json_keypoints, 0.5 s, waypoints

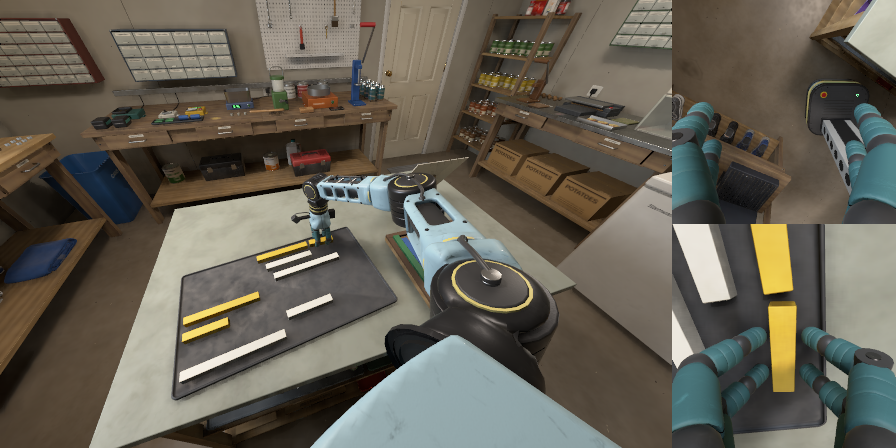R 538 -443 29, 0 0 -100, 86 -51 0, 28, tips 19 -22 131, 19 22 131, -19 22 131, -19 -22 131. L 393 411 303, 0 0 -100, 0 -100 0, 112, tips 19 66 131, 19 -66 131, -19 -66 131, -19 66 131. Base. Head -47 42. Camera 111 -61 615, 50 -55 -67, -73 -68 0
{"right": {"points": [537.8, -442.8, 149.3, 517.2, -431.1, 29.3, 558.3, -455.6, 29.4], "thumb": [18.8, -21.8, 130.8], "index": [18.6, 22.3, 130.9], "middle": [-18.6, 22.0, 130.9], "ring": [-18.6, -21.7, 131.0]}, "left": {"points": [393.6, 411.1, 423.2, 393.4, 345.2, 303.3, 393.4, 476.9, 303.2], "thumb": [18.6, 66.1, 131.0], "index": [18.6, -66.1, 131.0], "middle": [-18.6, -66.1, 131.0], "ring": [-18.6, 66.1, 131.0]}, "base": [0.0, 0.0, 0.000], "head": [-0.825, 0.733]}

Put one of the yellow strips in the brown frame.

{"right": {"points": [537.0, -443.3, 146.0, 517.5, -431.1, 25.9, 557.5, -454.8, 26.0], "thumb": [18.8, -19.9, 130.9], "index": [18.6, 20.2, 130.8], "middle": [-18.6, 19.3, 130.9], "ring": [-18.6, -19.4, 131.0]}, "left": {"points": [393.3, 411.0, 423.4, 393.0, 345.1, 303.5, 393.0, 476.8, 303.3]}}
